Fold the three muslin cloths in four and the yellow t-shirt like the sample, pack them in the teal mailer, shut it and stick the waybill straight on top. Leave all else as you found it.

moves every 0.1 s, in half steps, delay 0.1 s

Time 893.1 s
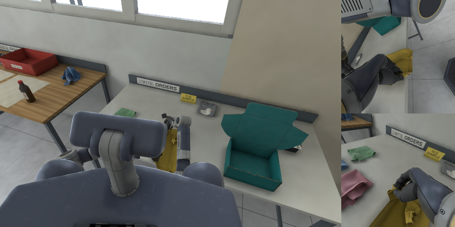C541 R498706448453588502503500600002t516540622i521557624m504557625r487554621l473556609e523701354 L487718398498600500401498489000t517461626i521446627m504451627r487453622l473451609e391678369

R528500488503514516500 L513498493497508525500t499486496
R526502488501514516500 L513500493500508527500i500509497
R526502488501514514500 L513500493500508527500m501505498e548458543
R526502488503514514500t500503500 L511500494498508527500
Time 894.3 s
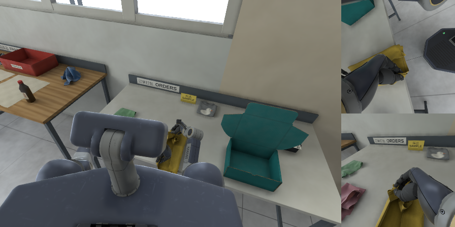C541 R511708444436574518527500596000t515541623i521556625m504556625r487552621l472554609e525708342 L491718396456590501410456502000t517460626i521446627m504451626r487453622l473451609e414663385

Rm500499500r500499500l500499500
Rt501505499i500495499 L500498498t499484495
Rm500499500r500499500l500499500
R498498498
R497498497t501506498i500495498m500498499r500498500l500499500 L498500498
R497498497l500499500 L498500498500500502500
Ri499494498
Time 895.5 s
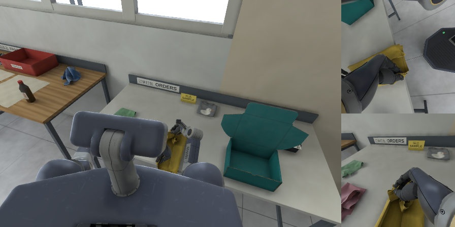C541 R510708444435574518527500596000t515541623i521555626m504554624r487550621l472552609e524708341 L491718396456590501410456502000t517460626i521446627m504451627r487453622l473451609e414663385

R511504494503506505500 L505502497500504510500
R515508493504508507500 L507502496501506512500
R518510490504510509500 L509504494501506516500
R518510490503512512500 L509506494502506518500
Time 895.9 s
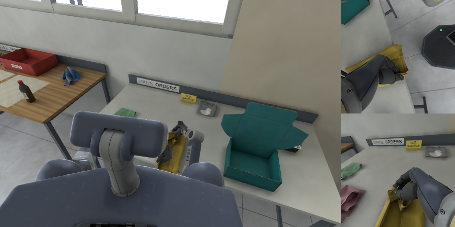C541 R513709443433571523532499595000t515541623i521555626m504554625r487550621l472552609e525709337 L492718396449586503414449505000t517460626i521446627m504451626r487453622l473451609e421661386

R518512490503512512500 L509506494502508518500
R516514490505512511500 L509506496502508520500
R516512490504510509500 L509506496502506518500
R514512491504508507500 L507508494501504516500
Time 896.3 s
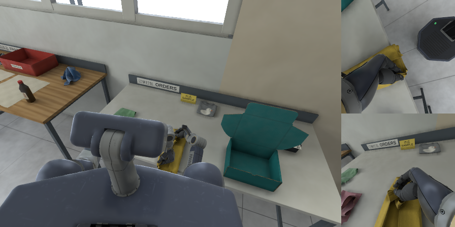C541 R517712441430564531540500592000t515541623i521555626m504554625r487550621l472552609e525711331 L494720395437577507423436509000t517460626i521446627m504451626r487453622l473451609e432658386

R513514493503508505500 L505508495503504516500e538488498
R513514493503510505500 L505508497503504516500
R510512492503508505500 L503506497503504514500
R507512494503506505500 L501506496503504512500
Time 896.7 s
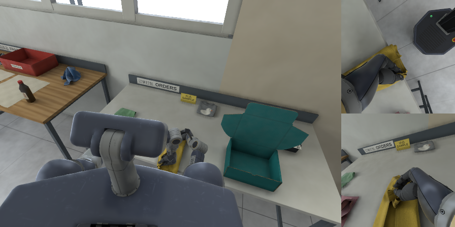C541 R520715441429560536545500589000t515541623i521555626m504554625r487550621l472552609e526712327 L495721395429570510431429510000t517460626i521446627m504451626r487453622l473451609e438657386

R505508495503506503500 L501504496502504508500
R501506496 L502502498501502506500
R500502498500502502500
hold
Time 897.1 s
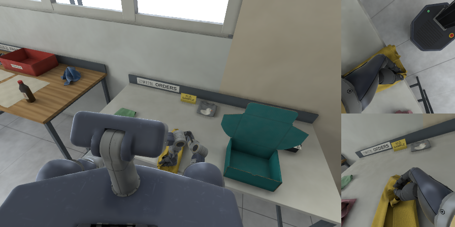C541 R521717440429558540549500587000t515541623i521555626m504554625r487550621l472552609e526712324 L496722394425565513436424510000t517460626i521446627m504451626r487453622l473451609e443657385

L498500498500500500500
hold
hold
R502500498
R503502495502500502500
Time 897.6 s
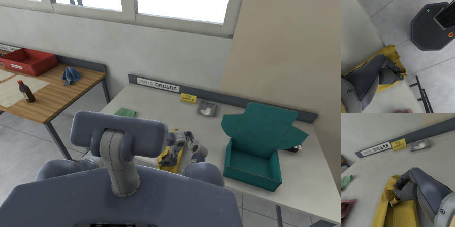C541 R521717440428557541549500587000t515541623i521555626m504554625r487550621l472552609e526712324 L496722394424564513437423510000t517460626i521446627m504451626r487453622l473451609e443657385

R505504495503500505500
R507504494504500507500
R507504496504500507500
R507504496503500505500
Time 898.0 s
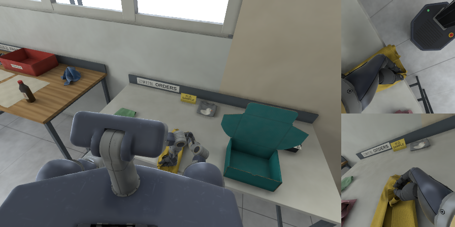C541 R523718439426553542549500587000t515541623i521555626m504554625r487550621l472552609e526712322 L496722394424564513437423510000t517460626i521446627m504451626r487453622l473451609e443657385

R507504496503500505500
R505504495503500503500
hold
Rl499500500
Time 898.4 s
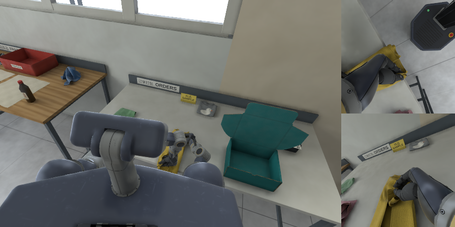C541 R524719439425550543549500587000t515541623i521555626m504554625r487550621l474551609e526712321 L496722394424564513437423510000t517460626i521446627m504451626r487453622l473451609e443657385

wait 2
Rt501504499i500496499m500501500r500502500l498502500
Rt501495500i500504500m500507501r500508501l498507501
Rt500485501i500513500m500515501r499520502l498517501
Rt500482501i500514500m500515501r500516500l499519500
Rt500485501i500513500m500511500r501510499l499517499
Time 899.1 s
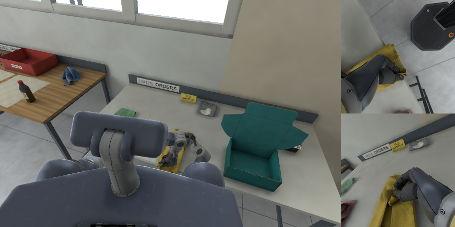C541 R524719439425550543549500587008t515537624i521559626m504560625r487557622l473557610e526712321 L496722394424564513437423510000t517460626i521446627m504451626r487453622l473451609e443657385

Ri500506500r501507499l500514499
Rl500510499
Rt500499500l500507499
Rl499503499
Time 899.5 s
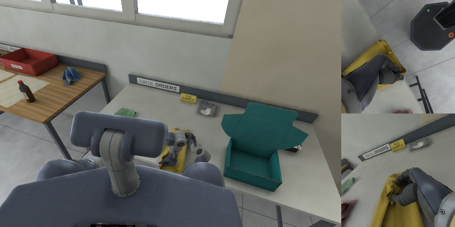C541 R524719439425550543549500587034t515522625i521571626m504571625r488571622l474577608e526712321 L496722394424564513437423510000t517460626i521446627m504451626r487453622l473451609e443657385

Rl498501500
Rl498499501
Rl498498501
Rl499497501
hold
Rl499497501
hold
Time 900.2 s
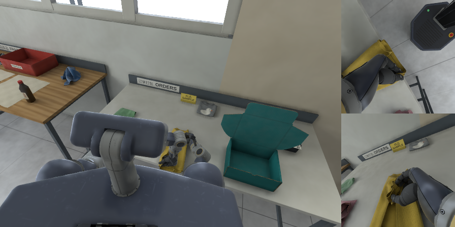C541 R524719439425550543549500587035t515522625i521571626m504571625r488572622l473575610e526712321 L496722394424564513437423510000t517460626i521446627m504451626r487453622l473451609e443657385

Rl498497500
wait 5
R502500498
R505498497l499500500
R513498493
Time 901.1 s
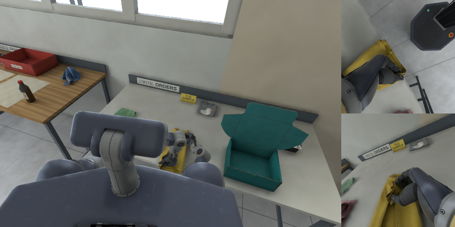C541 R525719439425550543549500587035t515522625i521571626m504571625r488572622l473573609e526712322 L496722394424564513437423510000t517460626i521446627m504451626r487453622l473451609e443657385

R517496492
R521494491
R522492489
R520490489499500496500l499501500
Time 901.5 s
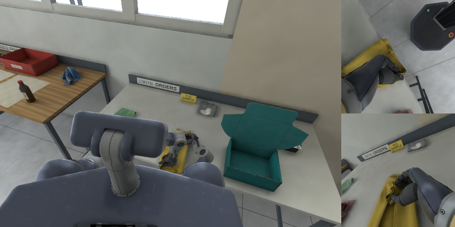C541 R530718437425550543549500587035t515522625i521571626m504571625r488572622l472573609e526712322 L496722394424564513437423510000t517460626i521446627m504451626r487453622l473451609e443657385

R521488491496500491500
R519482492494500489500l500501500
R516480490494500489500l501500500
R514482491496500491500
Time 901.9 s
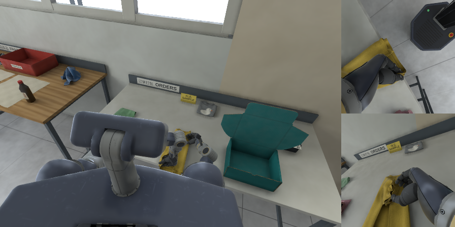C541 R534716435428556541549500587035t515522625i521571626m504571625r488572622l472574609e526712323 L496722394424564513437423510000t517460626i521446627m504451626r487453622l473451609e443657385

R512484491496500493500
R509486494497500495500
R505488497497500497500
R502494498
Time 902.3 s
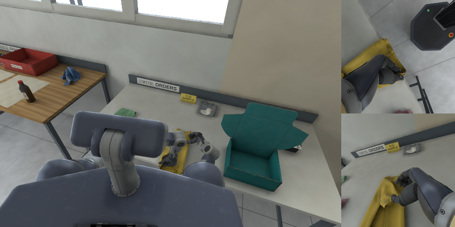C541 R537713434431561539550500587035t515522625i521571626m504571625r488572622l473574609e527712326 L496722394424564513437423510000t517460626i521446627m504451626r487453622l473451609e443657385

hold
hold
R501494496499498496500 L502498498
R505490493499498494500 L505496497
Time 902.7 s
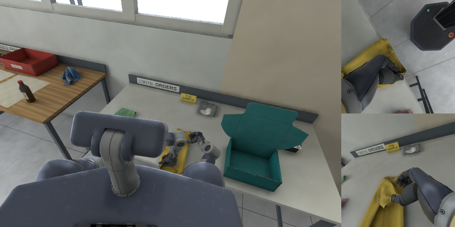C541 R537713434431561539549500587035t515522625i521571626m504571625r488572622l473574609e527712326 L496722394424564513437423510000t517460626i521446627m504451626r487453622l473451609e443657385

R510486490498498492500 L509494494
R514484489496496491500 L513494493
R516480488496494491500 L513496495
R516480488496494491500 L513498495
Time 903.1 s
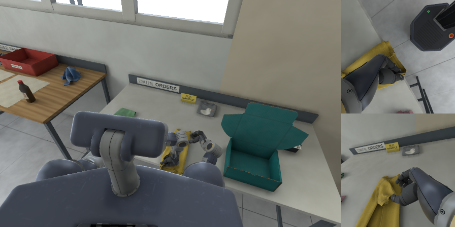C541 R540709432434567535546499589035t515522625i521571626m504571625r488572622l473574609e528711330 L499721393424564513437423510000t517460626i521446627m504451626r487453622l473451609e446656384

R515480486494496489500 L513498493
R513480487494496489500 L513500493
R513482487496494491500 L513504493
R514482489496496491500 L513506493
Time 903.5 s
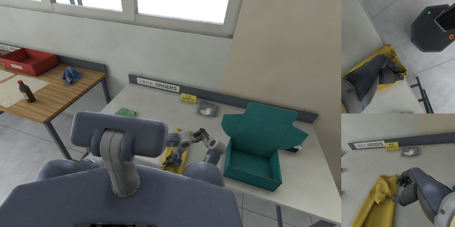C541 R544706429438573530543500590035t515522625i521571626m504571625r488572622l473574609e529710334 L502722392424564513437423510000t517460626i521446627m504451626r487453622l473451609e449657383

R512484489496496491500 L509504494
R507488492 L505502495
R503494495 L502502498
R500498498500500498500
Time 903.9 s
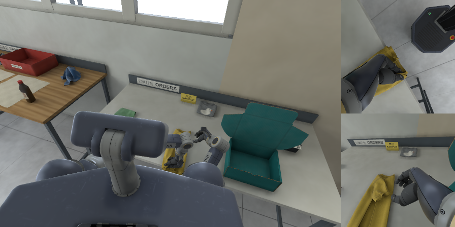C541 R546704427441576527541500591035t515522625i521571626m504571625r488572622l473574609e530709336 L504723392424564513437423510000t517460626i521446627m504451626r487453622l473451609e451657382

hold
R498498498
Lr500499500
L500498498499500496500t499492498i500504499m500498499r500494500l499495500
L500496498498500492500t498506499i500493500m500491499r499485501l498486501
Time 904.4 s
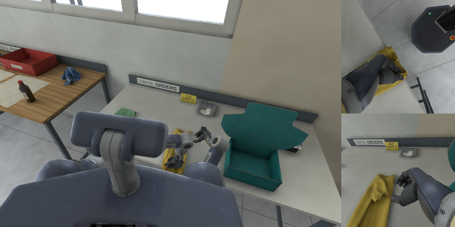C541 R546704427442577527541500591035t515522625i521571626m504571625r488572622l473574609e530709337 L504723392425565513436424510000t517460626i521446627m504451626r487453622l473451609e451657382

L500496498497498486500t499510498i500487499m500481500r500478500l499480500
L500496498498498482500t498517498i500484499m501484499r500483500
L500496498497498478500m501484499r501490499l501492499e455504512
L502500498496498474500i500493499m500483500r501494500l501494499
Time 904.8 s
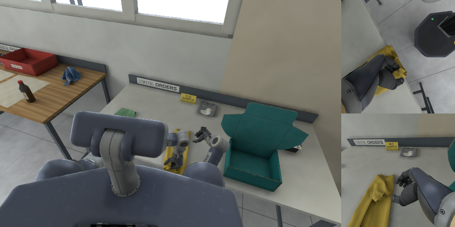C541 R546704427442577527541500591035t515522625i521571626m504571625r488572622l473574609e530709337 L505722392434574510426433511024t515474624i521432626m504437623r487432622l472432609e444658384

L502500500496496474500t500503500i500497499m500484501
L502500500496496474500i500497500m500487502r500498500
L502500498496498474500m500490502
L502500498496498474500i500498500r500501500
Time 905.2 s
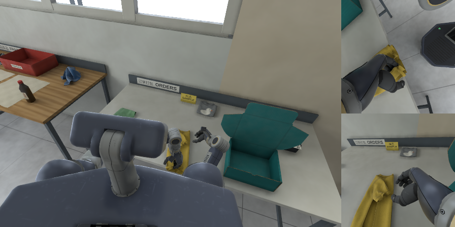C541 R546704427442577527541500591035t515522625i521571626m504571625r488572622l473574609e530709337 L506722392450586507414450511034t515477624i521429625m505426624r488429622l473428609e433661385

L502498500496498474500m499495502
L502498500496498474500m499497502e456518495
L502496500496498474500i500501500m499500502
L502494500496498474500m500502501
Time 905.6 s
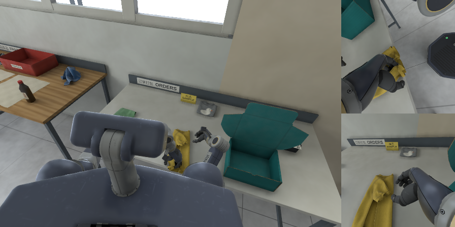C541 R546704428442577527541500591035t515522625i521571626m504571625r488572622l473574609e530709337 L507722392465594504407465511037t515477624i521428625m504422626r488429622l473428609e426665385

L502494500496498474500m500506500
L502496500498496474500i500501500m500506499
L502496498498496472500m500505499
L502494498498498472500
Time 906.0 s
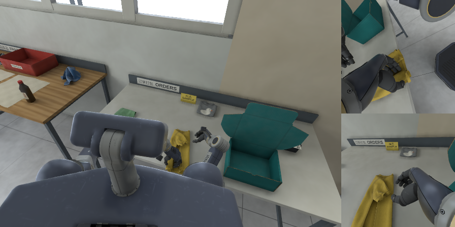C541 R546704427442577527541500591035t515522625i521571626m504571625r488572622l473574609e530709337 L509721392488599501401487509033t515477624i521430625m504428626r488429622l473428609e414673380

L500494498498498474500
L500496498498498474500e466528477
L500498500498498474500
L500498498496496474500
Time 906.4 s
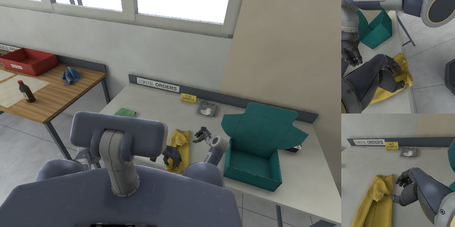C541 R546704427442577527541500591035t515522625i521571626m504571625r488572622l473574609e530709337 L510720392505600500400505508032t515477624i521430625m504429626r488429622l473428609e408678376

L502496498498496474500
L503498497499496476500
L505500497499496478500
L507502496500496480500
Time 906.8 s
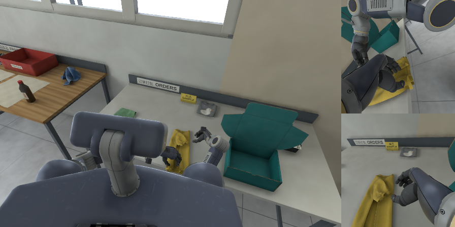C541 R546704427442577527541500591035t515522625i521571626m504571625r488572622l473574609e530710337 L512720392526597499404526504032t515477624i521430625m504429626r488429622l473428609e403688367

L507502496499496484500
L505502497500498490500
hold
hold
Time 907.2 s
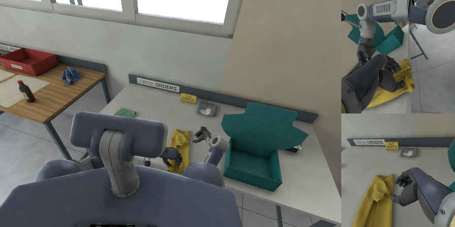C541 R546704427442577527541500591035t515522625i521571626m504571625r488572622l473574609e530710337 L513721392534594499406534503032t515477624i521430625m504429626r488429622l473428609e402691363

hold
L499492496500498500500
L499484496
L495476497500496500500
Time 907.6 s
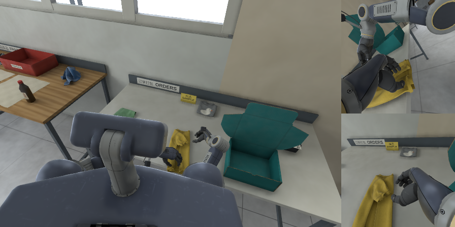C541 R546704428442577527541500591035t515522625i521571626m504571625r488572622l473574609e530710337 L513720391534594499406534502032t515477624i521430625m504429626r488429622l473428609e402691363

L491470498500494500500
L487466499500490500500e484490503
L485466497500486500500e482492500
L481468496500484500500e480496492
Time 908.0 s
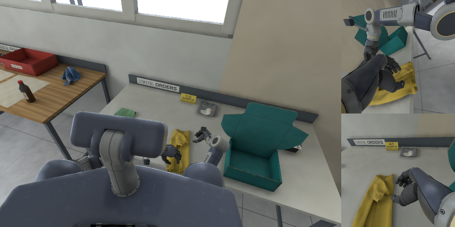C541 R546704427442577527541500591035t515522625i521571626m504571625r488572622l473574609e530710337 L511712391534594502406534495032t515477624i521430625m504429626r488429622l473428609e399689363

L473468498500484500500
L467470497500484500500
L463474498500482500500
L463480498500484500500
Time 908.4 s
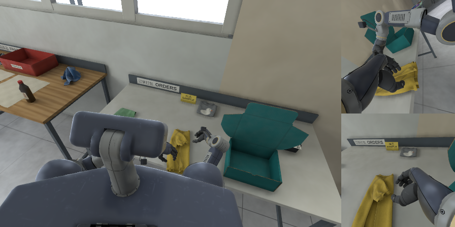C541 R546704427442577527541500591035t515522625i521571626m504571625r488572622l473574609e530709337 L504706391534594506408534483032t515477624i521430625m504429626r488429622l473428609e394690359

L465484499500488500500
L471488500500490500500
L479492498500492500500
L489496498
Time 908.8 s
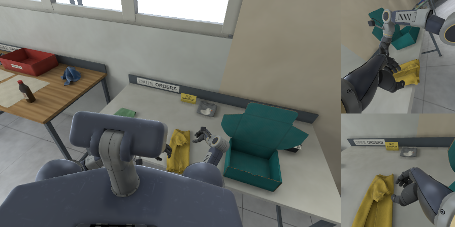C541 R546704427442577527541500591035t515522625i521571626m504571625r488572622l473574609e530709337 L498703392533594509410535475032t515477624i521430625m504429626r488429622l473428609e390692354

hold
hold
R498494492502496500500t500497500i500504500m500504500r500504500l500504500 L496500499t500504500i500495500m500496500r500495500l500495500
R495490485503492497500t500488500i500512500m500512500r500512500l500512500 L488500501500498498500t500513500i500487500m500488500r500489500l500487500
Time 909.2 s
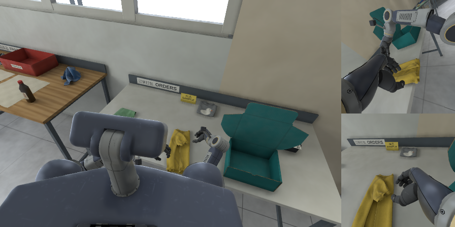C541 R546704427441577527541499591035t515522625i521571626m504571625r488572622l473574609e530709337 L497703392533594509410534475032t515477624i521430625m504429626r488429622l473427609e390692354

R491488477505488495500t500485500i500515500m500515500r500512500l500515500 L482502502501496496500t500521500i500479500m500484500r500484501l500480499
R488484472507482492500r500511500 L476504503501494496500m500484500r500486500
R487482468506478490500 L473504506501492496500m500489500r500488499
R486480466508478490500 L469504507501492494500
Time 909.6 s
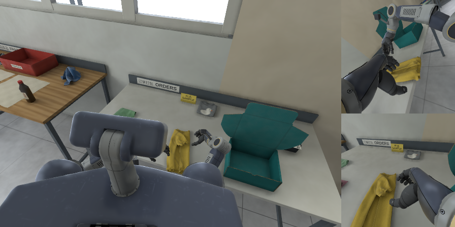C541 R544700421443579523528493596064t515507625i521586626m504586625r487586622l473590609e530710335 L492704393536593511412537471072t515497625i521409625m504410626r488411622l472407608e387694347

R486482464508476490500 L466504505501492494500e481508461
R486484464508474490500 L467504507501492494500e482506463
R487486468508474492500 L467506507501492494500e486508462
R486490472508476492500 L467506507501492494500
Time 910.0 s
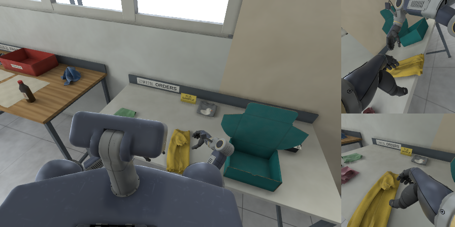C541 R541697414445582517509485598065t515506625i521587626m504587625r488587622l473589609e531710334 L485706395540591514416542466075t515498624i521408625m504408626r488408621l473407608e383696338

R486492474510476490500 L467504507501492494500
R486494474510476490500 L466504505501492494500
R487496478510476492500 L466504505501492494500
R486500481515478493500 L467506507501492494500
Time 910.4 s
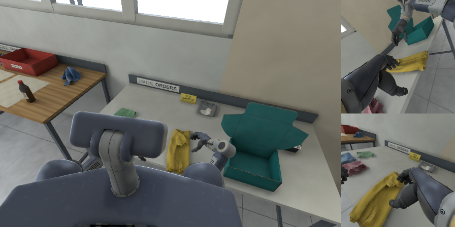C541 R538696409448584515493479597066t515506625i521587626m504587625r488587622l473589609e531710334 L479706397543589517420546461075t515498624i521408625m504408626r488408621l473407608e382698332

R482502482517480492500 L467506507501492494500
R478502482517480494500 L467506507501492494500
R472504486519480494500 L466504505501492494500
R469508488519480494500 L467504507499492494500
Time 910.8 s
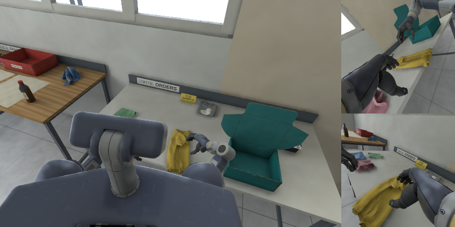C541 R533697406451585518474466590066t515506625i521587626m504587625r488587622l473589609e530711328 L471708399547586520426551456075t515498624i521408625m504408626r488408621l473407608e380699321

R465510489519480494500 L467506507499490494500
R463510492517480494500 L467506507501492494500
R460512494517480494500 L467506507501492494500
R458516497519480494500 L469506507501492494500
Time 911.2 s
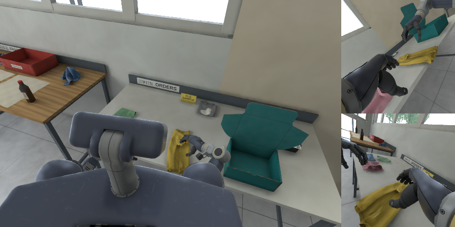C541 R526699405452585522461457581066t515506625i521587626m504587625r487587622l473589609e529712324 L464709401549584523431554452075t515498624i521408625m504408626r488408621l473407608e380699316

R457518499519480494500 L469504507501492494500
R455520502517480494500 L466504505501492494500
R460520503518482496500 L470506504501492494500
R464518502516486497500 L475504506501494496500
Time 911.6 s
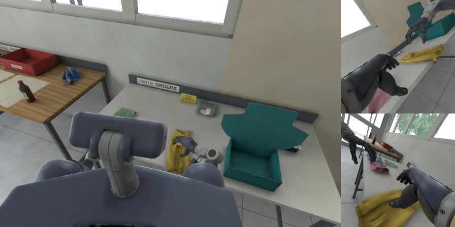C541 R517703405452584526447449568066t515506625i521587626m504587625r487587622l473589609e527713318 L457710403552581527437557448075t515498624i521408625m504408626r488408621l473407608e381700310

R474512502511490495500 L482502504499496496500
R482508502507492496500 L488502501500496498500
R490504500
hold
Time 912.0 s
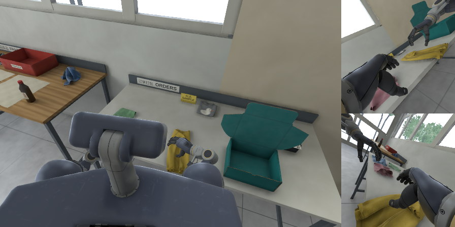C541 R511706406452583529441446560066t515506625i521587626m504587625r487587622l473589609e527713316 L453711404553580529440559446075t515498624i521408625m504408626r488408621l473407608e382700307

hold
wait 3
R502500500
hold
hold
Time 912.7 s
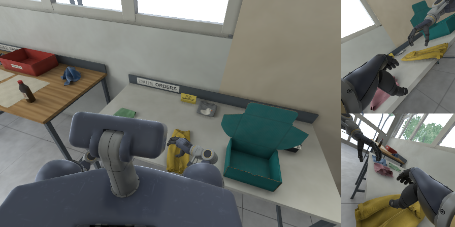C541 R511706406452583529441446560066t515506625i521587626m504587625r488587622l473589609e527713316 L454711404553580528440559446075t515498624i521408625m504408626r488408621l473407608e382700307

R502498498
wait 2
B497497498
B490489493
L502498498 B479479486
